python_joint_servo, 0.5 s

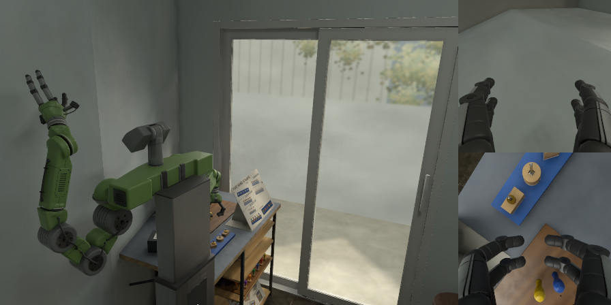R joints 77 3 80 21 55 -151 -60, 155 -633 96, -15 15 -98, 72 69 -1, 29, tips 18 -22 130, 18 23 131, -18 23 130, -18 -22 131. L joints 85 45 87 65 -99 51 -135, 262 284 951, 66 -31 68, 26 -76 -60, 126, tips 18 74 147, 18 -74 147, -18 -74 147, -18 74 147. Torso joints 671. Base. Camera -952 1047 1099, 50 -82 -28, -85 -52 2
right.servo_j([1.338, 0.051, 1.399, 0.360, 0.968, -2.630, -1.047])
right.gripper.move(0.029)
right.move_thumb(0.018, -0.022, 0.130)
right.move_index(0.018, 0.023, 0.131)
right.move_middle(-0.018, 0.023, 0.130)
right.move_ring(-0.018, -0.022, 0.131)
left.servo_j([1.483, 0.789, 1.516, 1.128, -1.737, 0.886, -2.359])
left.gripper.move(0.126)
left.move_thumb(0.018, 0.074, 0.147)
left.move_index(0.018, -0.074, 0.147)
left.move_middle(-0.018, -0.074, 0.147)
left.move_ring(-0.018, 0.074, 0.147)
torso.move(0.671)
base.move(0.000, 0.000, 0.000)

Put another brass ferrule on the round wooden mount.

right.servo_j([1.299, 0.278, 1.279, 0.187, 0.963, -2.438, -0.500])
right.move_middle(-0.018, 0.023, 0.131)
right.move_ring(-0.018, -0.023, 0.131)
left.servo_j([1.482, 0.807, 1.514, 1.113, -1.738, 0.886, -2.359])
torso.move(0.668)
